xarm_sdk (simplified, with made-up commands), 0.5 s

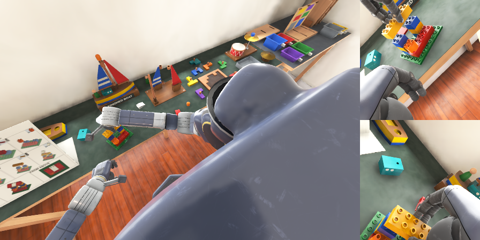R 554 -21 105, 2 2 -100, 99 16 3, 25, tips 15 28 124, 22 68 125, 6 68 125, -10 43 56, -22 42 51. L 379 99 44, 0 0 -100, -91 42 0, 42, tips 15 -18 124, 24 -75 125, 6 -76 125, -10 -41 66, -21 -39 60. Base. Camera 79 -48 725, 34 -37 -87, -73 -68 0
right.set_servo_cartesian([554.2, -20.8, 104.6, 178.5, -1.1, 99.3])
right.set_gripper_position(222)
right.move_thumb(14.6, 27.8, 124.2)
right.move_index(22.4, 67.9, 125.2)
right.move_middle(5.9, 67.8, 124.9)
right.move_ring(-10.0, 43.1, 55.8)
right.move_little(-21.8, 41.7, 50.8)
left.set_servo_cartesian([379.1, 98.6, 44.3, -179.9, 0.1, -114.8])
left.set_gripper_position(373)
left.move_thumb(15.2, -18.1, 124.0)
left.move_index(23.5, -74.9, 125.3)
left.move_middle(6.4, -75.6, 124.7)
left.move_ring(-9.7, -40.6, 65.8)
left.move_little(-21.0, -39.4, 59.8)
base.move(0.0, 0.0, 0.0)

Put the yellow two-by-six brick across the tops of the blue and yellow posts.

right.set_servo_cartesian([554.1, -20.2, 88.3, 178.5, -1.1, 99.3])
right.set_gripper_position(90)
right.move_thumb(18.3, 66.8, 106.2)
right.move_index(20.5, 46.3, 117.3)
right.move_middle(5.3, 47.2, 115.9)
right.move_ring(-10.1, 43.3, 55.7)
right.move_little(-21.5, 41.7, 50.7)
left.set_servo_cartesian([379.2, 98.8, 44.3, -179.9, 0.1, -114.7])
left.set_gripper_position(376)
left.move_thumb(15.3, -18.2, 124.0)
left.move_index(23.4, -75.2, 125.3)
left.move_middle(6.5, -76.1, 124.7)
left.move_ring(-9.7, -40.6, 65.6)
left.move_little(-21.7, -39.5, 59.4)
